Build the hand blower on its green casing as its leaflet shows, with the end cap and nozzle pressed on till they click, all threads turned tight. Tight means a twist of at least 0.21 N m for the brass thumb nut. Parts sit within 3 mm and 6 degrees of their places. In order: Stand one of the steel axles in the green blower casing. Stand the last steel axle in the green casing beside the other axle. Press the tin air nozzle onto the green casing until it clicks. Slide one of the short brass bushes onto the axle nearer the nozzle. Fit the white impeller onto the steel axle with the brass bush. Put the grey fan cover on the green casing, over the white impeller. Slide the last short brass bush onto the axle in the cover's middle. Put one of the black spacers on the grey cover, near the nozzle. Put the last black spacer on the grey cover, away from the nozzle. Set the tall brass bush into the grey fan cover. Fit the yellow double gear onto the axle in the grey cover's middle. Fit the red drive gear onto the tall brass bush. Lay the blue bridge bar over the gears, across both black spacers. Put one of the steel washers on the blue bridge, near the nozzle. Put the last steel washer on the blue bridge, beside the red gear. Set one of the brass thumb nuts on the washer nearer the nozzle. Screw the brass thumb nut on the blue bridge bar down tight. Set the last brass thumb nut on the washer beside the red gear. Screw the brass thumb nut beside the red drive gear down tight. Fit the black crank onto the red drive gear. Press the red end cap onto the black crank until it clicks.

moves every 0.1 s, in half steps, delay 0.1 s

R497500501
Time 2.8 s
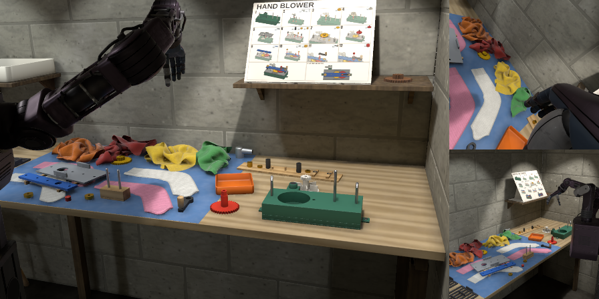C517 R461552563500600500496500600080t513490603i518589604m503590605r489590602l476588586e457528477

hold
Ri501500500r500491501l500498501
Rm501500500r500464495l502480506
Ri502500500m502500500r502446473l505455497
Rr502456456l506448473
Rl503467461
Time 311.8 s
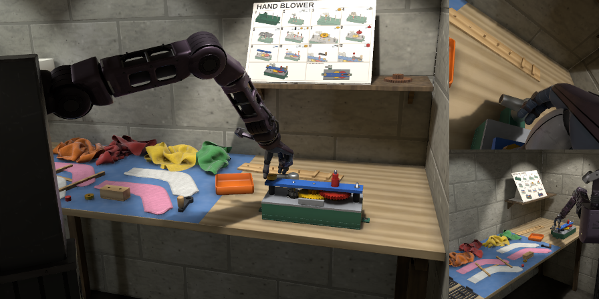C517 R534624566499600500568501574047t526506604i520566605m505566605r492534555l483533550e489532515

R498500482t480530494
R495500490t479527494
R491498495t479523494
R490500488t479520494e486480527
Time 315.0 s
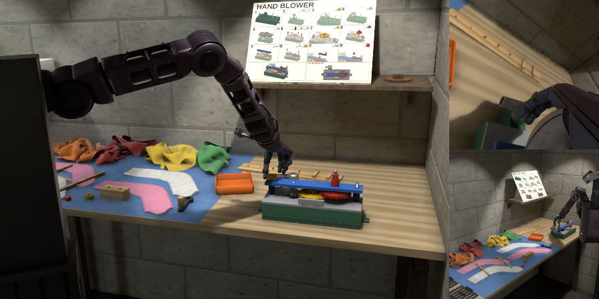C517 R535624568499600500567500574054t522499604i520566605m505566605r492534555l483533550e488531518

R512498483t490529498
R506498479t487532497
R499498480t485532496
R493498485t482530496
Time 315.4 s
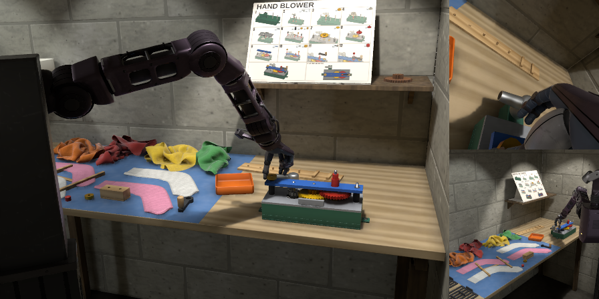C517 R535624565499600500568500574047t528507604i520566605m505566605r492534555l483533550e489531515

R490498492t481527495
R489498500t480524495
R493498508t481521495
R497498514t481518494
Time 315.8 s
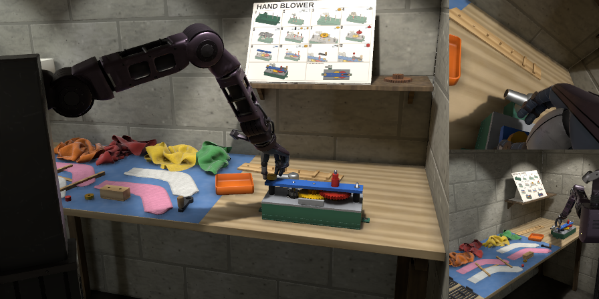C517 R531624564500600500568500574035t521518604i520566605m505566605r492534555l483533550e487527520

R504498518t482518494
R512498521t484517494
R521498518t486518494
R527498514
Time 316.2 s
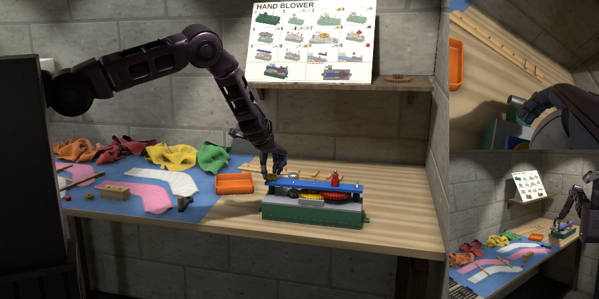C517 R531624568499600500568501574042t511511604i520566605m505566605r492534555l483533550e486527523

R532498505t489525494
R533498497t489528494
R531498490t487531493
R528500482t484534493
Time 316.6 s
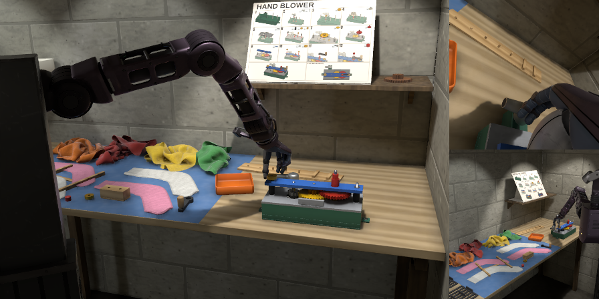C517 R534624568499600500568501573050t518503604i520566605m505566605r492534555l483533550e488531519

R521500478t482536492
R513498475t480537491
R507498475t480536491
R503498480t478533491
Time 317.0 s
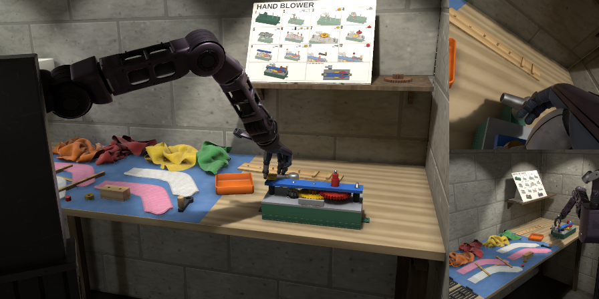C517 R533624566499600501568500573042t524511604i520566605m505566605r492534555l483533550e489531516

R498498487t478529491
R495498492t478525491
R492498487t478521492
R494498476t479517492
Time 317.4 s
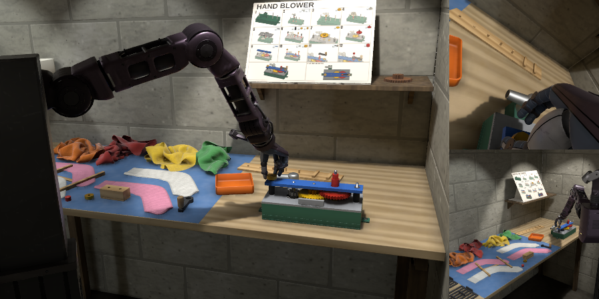C517 R531624564499600500568500573031t521522603i520566605m505566605r492534555l483533550e487527520

R499496478t480512494
R505496485t480506495
Rt480502497
Rt480499498
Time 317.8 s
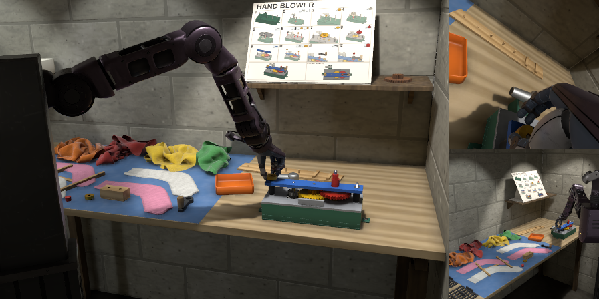C517 R528624563500600500567500574024t516529601i520566605m505566605r492534555l483533550e486525522

Rt480497498
R510492489t480495498
R508486490t481495498
R500486494t491497498
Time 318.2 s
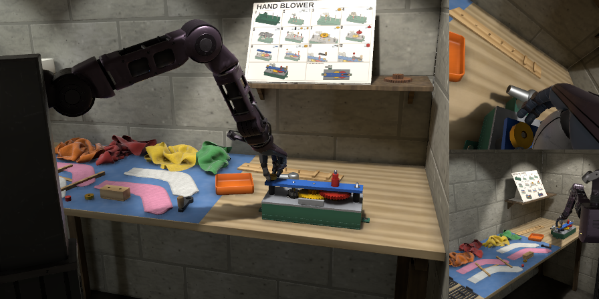C517 R530623561500600500568500574032t499521601i520566605m505566605r492534555l483533550e486524521

R491494495t508493503
R492502499t515493504
R496510505
R501510504t509498501
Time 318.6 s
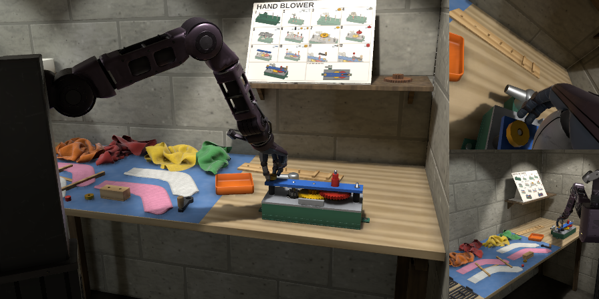C517 R530623561500600500567500574039t506514604i520566605m505566605r492534555l483533550e485523521

Rt505499500
hold
hold
R496500501500502500500t500503500i500496500m500497500
